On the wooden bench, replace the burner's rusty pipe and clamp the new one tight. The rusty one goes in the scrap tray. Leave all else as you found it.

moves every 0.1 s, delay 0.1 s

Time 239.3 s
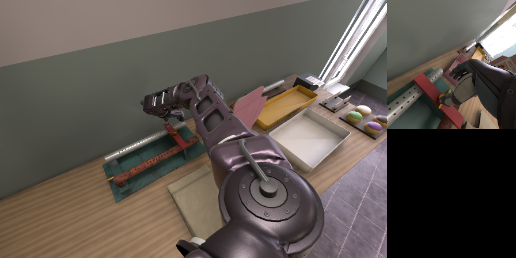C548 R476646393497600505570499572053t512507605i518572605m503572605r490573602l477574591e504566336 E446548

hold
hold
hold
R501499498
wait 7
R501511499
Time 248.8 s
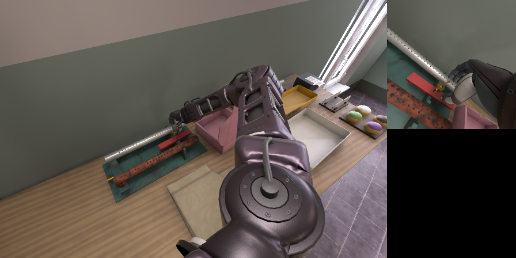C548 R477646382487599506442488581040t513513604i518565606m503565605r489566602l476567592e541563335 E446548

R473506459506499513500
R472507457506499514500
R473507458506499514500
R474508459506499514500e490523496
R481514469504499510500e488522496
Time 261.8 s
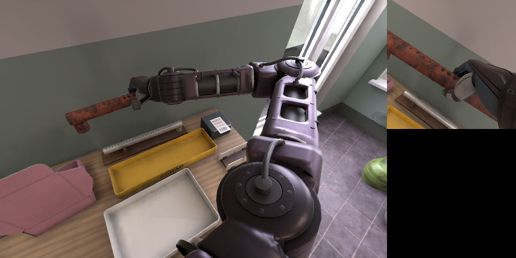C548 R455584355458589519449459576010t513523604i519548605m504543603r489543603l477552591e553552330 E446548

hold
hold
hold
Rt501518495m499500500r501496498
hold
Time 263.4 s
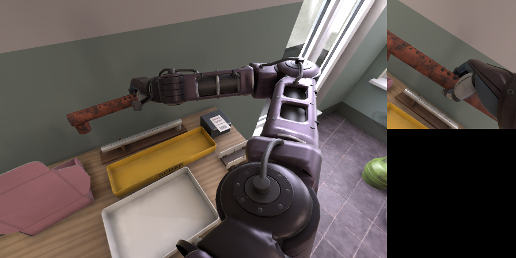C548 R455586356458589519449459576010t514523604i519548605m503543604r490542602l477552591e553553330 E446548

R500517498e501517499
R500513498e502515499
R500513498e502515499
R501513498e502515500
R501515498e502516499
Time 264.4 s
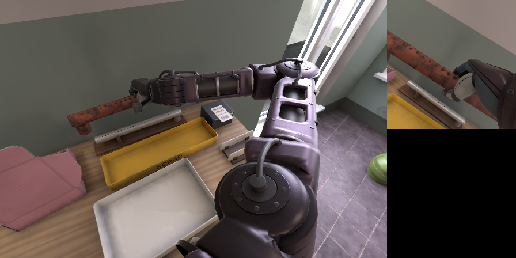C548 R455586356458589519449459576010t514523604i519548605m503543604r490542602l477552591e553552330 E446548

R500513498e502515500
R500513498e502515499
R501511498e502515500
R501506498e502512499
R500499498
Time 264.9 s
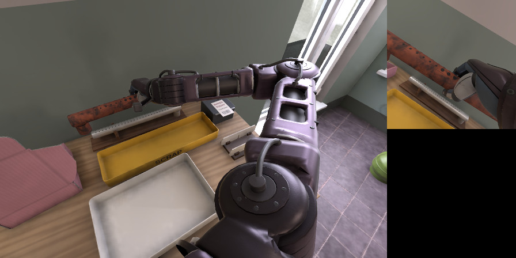C548 R455585356458589519449459576010t514523604i519548605m503543604r490542602l477552591e553552330 E446548

hold
Rt500518495m501499499l502500500
hold
Rl499500500
R502506500499501499500
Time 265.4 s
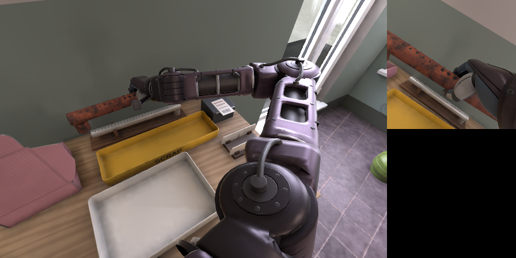C548 R455584356458589519449459576010t513523604i519548605m504543603r490542602l478553592e553553331 E446548

R503517504498501499500
R503529507496502498500
R504537510495503498500
R505542511494503498500
R505543511494503498500
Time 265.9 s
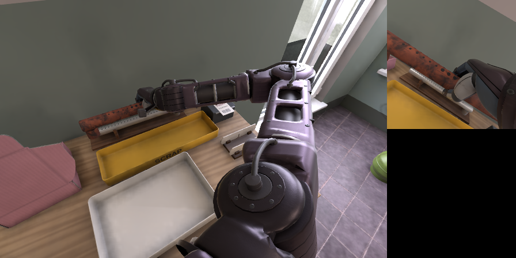C548 R457599360460591515451465580010t513523604i519548605m504543603r490543602l477553592e553555331 E446548

R505544508496502498500
R503544505497501498500e491511503
R502544502e489513503
R501543500500501499500e486516503
R501537498t501517495m500499500l501499500
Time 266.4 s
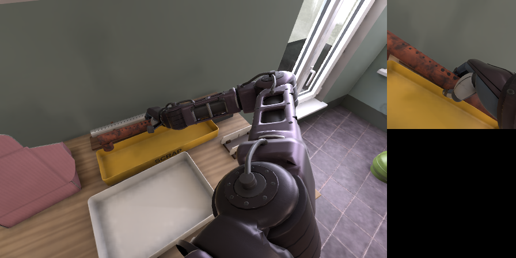C548 R458624364463592510452472583010t513523604i519548605m504543603r490543602l477553592e548561332 E446548

R501527498
R501515498
R500505498
hold
hold
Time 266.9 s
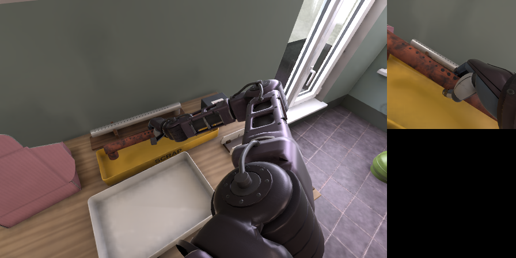C548 R458635364463592510453472584010t513523604i519548605m504543604r490543602l477553592e544567333 E446548

hold
hold
R501496499
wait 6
R500507499
R500518499
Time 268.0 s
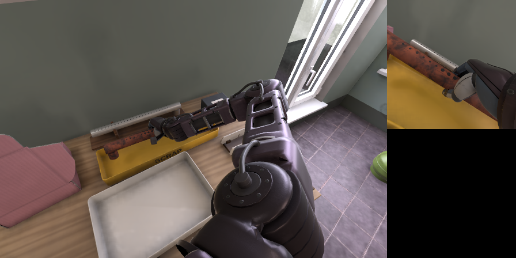C548 R458634364463592510453472584010t513523604i519548605m504543604r490543602l477553592e544567333 E446548

R500526499
R500526499500501499500t502517495l501499500
R501520499
R501512499
R501508499
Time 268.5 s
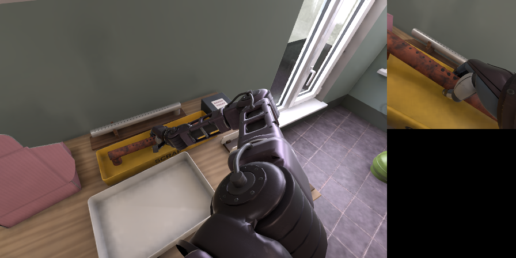C548 R458647364464593510453473584010t514523604i519548605m504543604r490542602l477552592e540574332 E446548

R500506498
R500503499
hold
hold
R501497498
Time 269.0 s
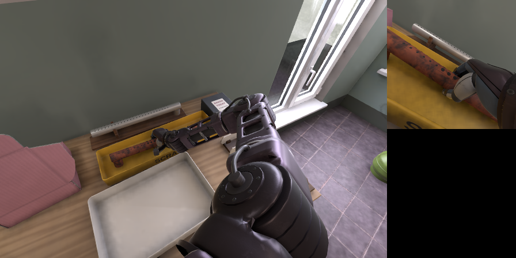C548 R458650365464593510453473584010t514523604i519548605m504543604r490542602l477552592e539576331 E446548

R501499498500500500500t501513497i498491497r500497499
Rt500504499i499497499r500499500
Rt500499500i500501500m500501500r500501500l500501500
R500498499t500497500i501503500m500504500r500503500l500504500
Rt500496500i501504500m500506500r500505500
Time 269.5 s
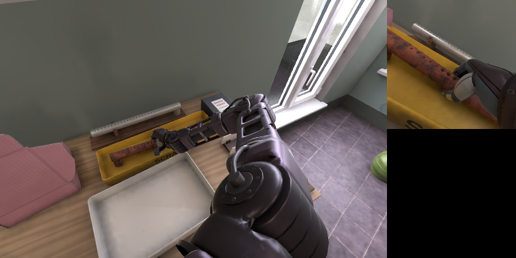C548 R458651365463593510454472584016t514519604i518550605m504544604r490544602l477554592e539577331 E446548

Rt500485500i501520500m500521501r500527500l499514501
Rt499483500i500519500m500527500r500523500l500515500
Ri499513500m500519501l500512499
Rt499495500i499503500m500507501r500506499
Rt500504500m500499501
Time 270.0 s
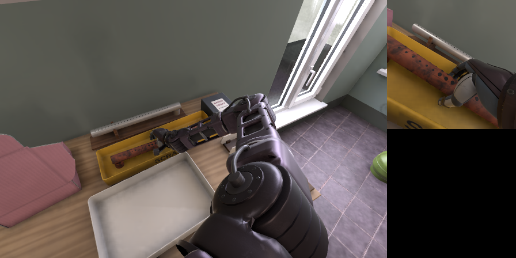C548 R458650365464593510453473584055t513502604i518569605m504571605r489568602l477570592e539576331 E446548

Rt500507500l500501500
hold
Rt500504500
hold
hold
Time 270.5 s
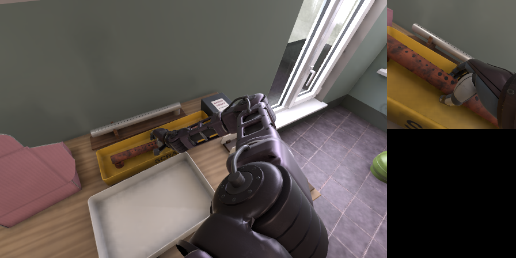C548 R458651365464593510453473584047t513509604i518569606m504569606r489570602l477571592e539576332 E446548

hold
hold
hold
R500497499
R500490499
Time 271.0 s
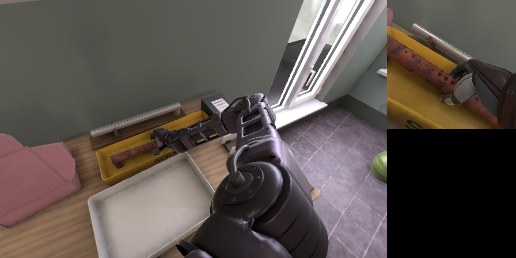C548 R458650365464593510453473584047t513510604i518569606m504569606r489570602l477571592e539576332 E446548

R500482499
R499471499
R499462499
R500456499
R500453499
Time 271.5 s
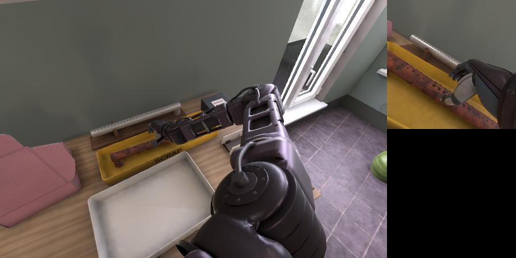C548 R459634365464593510454473584047t513510604i518569606m504569606r489570602l477571592e544567333 E446548

R499453499
R499456498
R499463498
R500472499
R500485500
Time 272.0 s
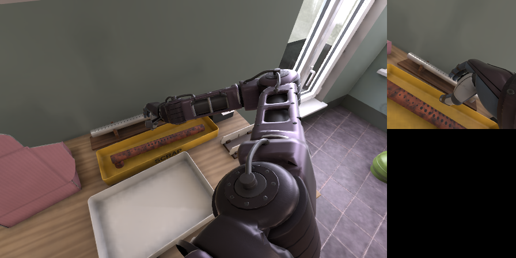C548 R458614365464593510453473584047t513510604i518569606m504569606r489570602l477571592e549560332 E446548

R499495499
hold
hold
hold
hold
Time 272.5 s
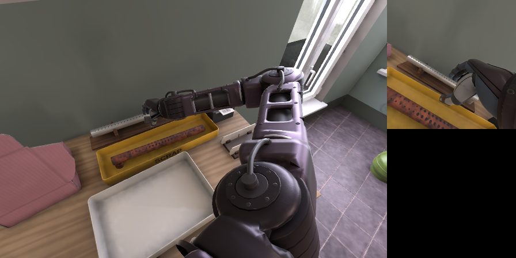C548 R458612365464593510453473584047t513510604i518569606m504569606r489570602l477571592e550558332 E446548

hold
R499501500
hold
hold
hold
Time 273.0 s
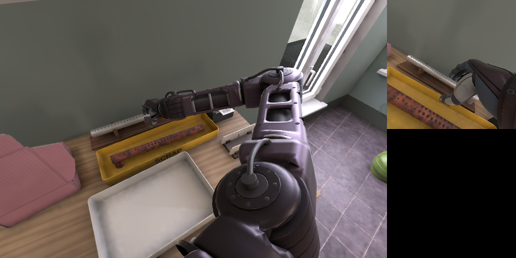C548 R458612365464593510453473584047t513510604i518569606m504569606r489570602l477571592e549558332 E446548

hold
hold
hold
hold
hold
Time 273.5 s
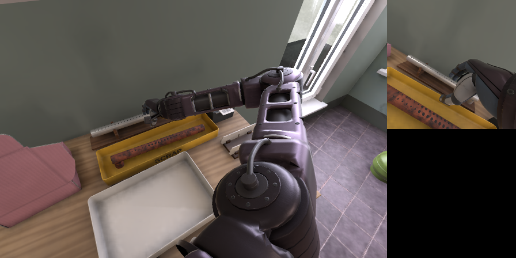C548 R458612365464593510453473584047t513510604i518569606m504569606r489570602l477571592e549558332 E446548

hold
hold
hold
B501499505
B503498518
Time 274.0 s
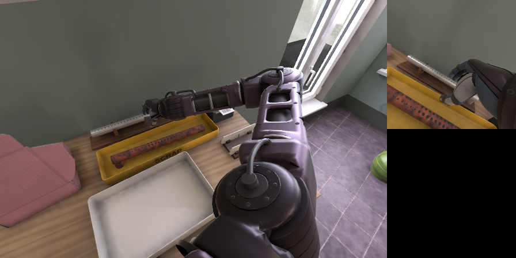C548 R458612365464593510453473584047t513510604i518569606m504569606r489570602l477571592e549558332 E446548

B506497536
B509495551
B511494561
B511493565
B511494563
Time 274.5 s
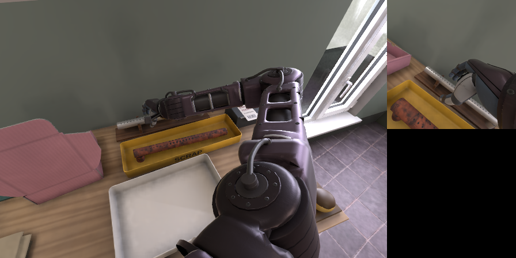C548 R458613365464593510453473584047t513510604i518569606m504569606r489570602l477571592e550558332 E446548

B509494556
B507496544
B504497526
hold
hold
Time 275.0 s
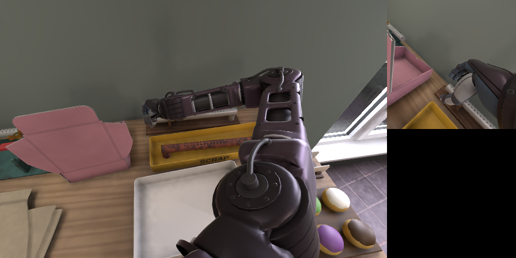C548 R458613365464593510453473584047t513510604i518569606m504569606r489570602l477571592e550558332 E446548

R510500505497502498500t500498500i500502500m499502500r500502500l500502500 B500500500
R519501513494505496500t500492500i500509500m499509500r500508500l500508499
R527503521492507494500
R533504525490509493500
R537503527488510492500
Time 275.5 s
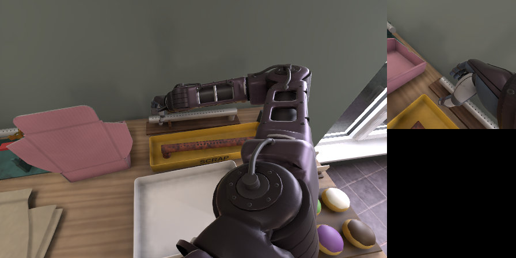C548 R470614373472596502460486591062t513503604i518577606m503577606r489577602l476579590e553556331 E446548

R537503527488509492500
R537503527488509492500
R536504526489510492500
R536505527489510492500
R534507527488509492500
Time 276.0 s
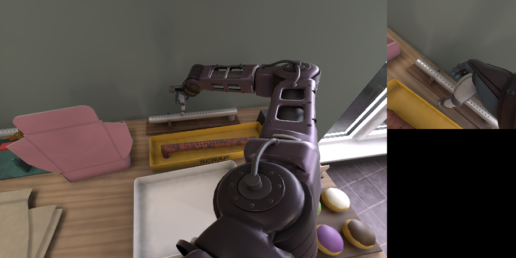C548 R488616386483598486475509596063t513502604i518578606m503577606r489578602l476579590e554554330 E446548

R528515527487507492500
R520525524488505494500
R511528518490503496500
R504524512493502497500
R500513505
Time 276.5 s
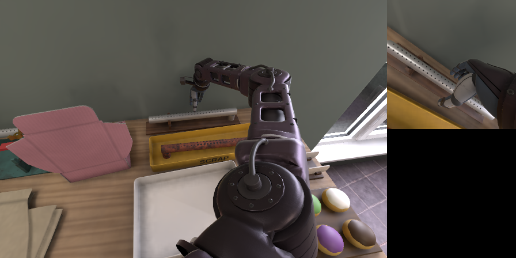C548 R499627397491594466486532594063t513502604i518578606m503578606r489578602l476579590e543560334 E446548

R500504500
hold
R501499499500500500500
hold
hold
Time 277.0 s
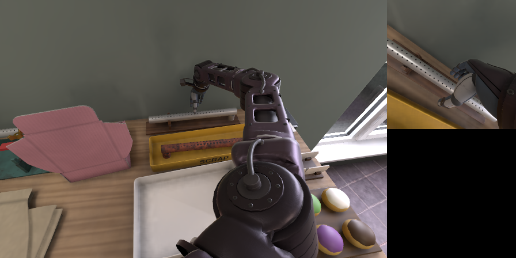C548 R500629399491593465487534593063t513502604i518578606m503578606r489578602l476579590e539563335 E446548

R499499498
hold
hold
hold
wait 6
R499513499t500506500i500496500m500496500r500495500l500497501
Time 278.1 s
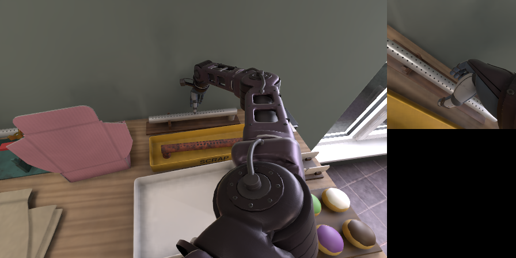C548 R500629399491593465487534593063t513502604i518578606m503578606r489578602l476579590e539563335 E446548

R498527499
R497532500t500506500i500496500m500495500r500495500l500493501
R498529500501499500500t500505500i500496500m500495500r500495500l500493501
R498523499t500505500i500496500m500495500r500495500l500494500
R499516499t500504500i500496500m500495500r500495500l500495500
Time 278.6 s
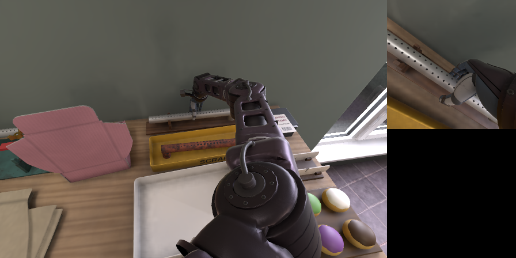C548 R499644399492593465486534593048t513510604i518571606m503570606r489569602l477570592e532571335 E446548

R500509499t500504500i500496500m500495500r500495500l500495500
R500503498t500504500i500495500m500494500r500495500l500495500
Rt500504500i500495500m500494500r500495500l500495500
Rt500504500i500495500m500494500r500495500l500495500
Rt500504500i500494500m500494500r500495500l500495500
